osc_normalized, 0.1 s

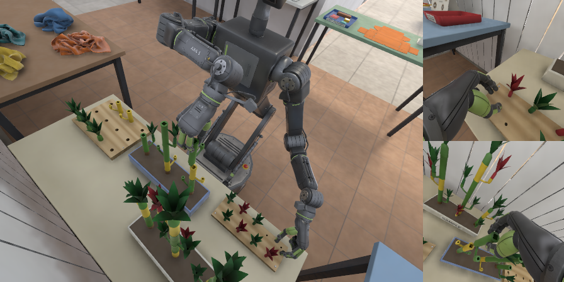R 519 144 383, 2 -1 -100, 100 -7 2, 17, tips 15 29 124, 24 61 125, 6 61 125, -10 43 56, -22 42 51. L 435 554 35, 55 -32 -77, -51 -86 0, 28, tips 15 -25 125, 24 -69 125, 6 -68 125, -10 -40 66, -21 -38 59. Base. Camera 801 367 872, -53 -31 -79, -64 76 13

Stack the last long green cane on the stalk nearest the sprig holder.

[0.000, 0.000, 0.000, 0.000, 0.000, 0.000, 0.95, 0.000, 0.000, 0.000, 0.000, 0.000, 0.000, 0.000, 0.000, 0.000, 0.000, 0.000, 0.000, 0.000, 0.000, 0.000, 0.035, 0.002, -0.009, 0.005, -0.001, 0.008, 0.41, 0.000, 0.000, 0.000, 0.000, 0.000, 0.000, 0.000, 0.000, 0.000, 0.000, 0.000, 0.000, 0.000, 0.000, 0.000, 0.000, 0.000, 0.000]
